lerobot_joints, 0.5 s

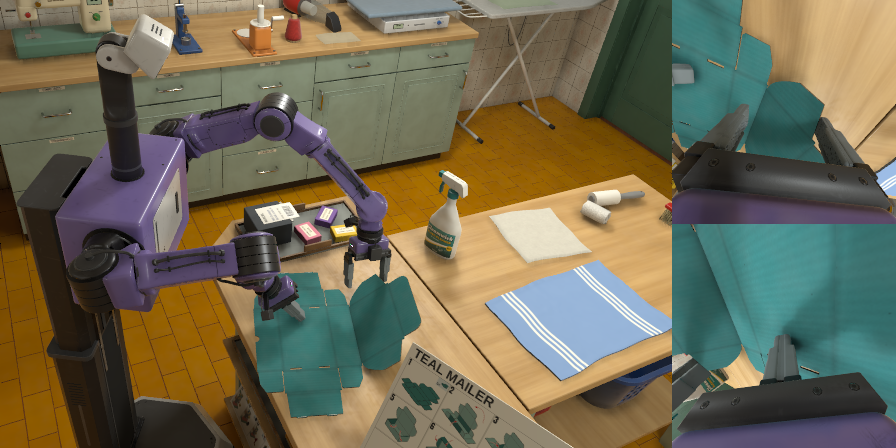R joints 102 -11 46 103 -116 -67 55, 430 82 866, 60 14 -78, -76 -17 -62, 0. L joints 122 -4 1 78 34 -48 -62, 594 167 943, 6 -22 -97, 89 45 -5, 94. Torso joints 823. Base. Camera 495 -1104 2111, 0 79 -62, 99 7 9
{"right_j1.pos": 101.6, "right_j2.pos": -10.8, "right_j3.pos": 45.7, "right_j4.pos": 103.1, "right_j5.pos": -116.2, "right_j6.pos": -67.2, "right_j7.pos": 55.3, "right_grip.pos": 0, "left_j1.pos": 121.7, "left_j2.pos": -4.3, "left_j3.pos": 0.6, "left_j4.pos": 77.8, "left_j5.pos": 34.4, "left_j6.pos": -48.5, "left_j7.pos": -62.2, "left_grip.pos": 100, "t1.pos": 823.2, "forward.pos": 0.0, "left.pos": 0.0, "turn_left.pos": 0.0}

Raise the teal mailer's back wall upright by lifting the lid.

{"right_j1.pos": 100.5, "right_j2.pos": -10.9, "right_j3.pos": 45.1, "right_j4.pos": 101.6, "right_j5.pos": -116.5, "right_j6.pos": -66.0, "right_j7.pos": 54.4, "right_grip.pos": 0, "left_j1.pos": 114.2, "left_j2.pos": -5.6, "left_j3.pos": -1.7, "left_j4.pos": 65.7, "left_j5.pos": 34.4, "left_j6.pos": -56.5, "left_j7.pos": -54.6, "left_grip.pos": 100, "t1.pos": 822.3, "forward.pos": 0.1, "left.pos": 0.0, "turn_left.pos": 0.0}
